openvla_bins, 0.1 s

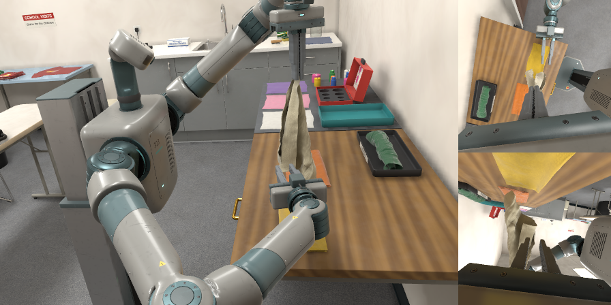R 153 48 1036, -8 -36 93, -99 11 -4, 27. L 181 -206 1004, 9 90 42, -95 20 -24, 2. Base. Camera 1497, -9 -90 -42

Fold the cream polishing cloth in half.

127 126 133 128 128 128 53 128 128 128 128 128 128 10 128 128 128
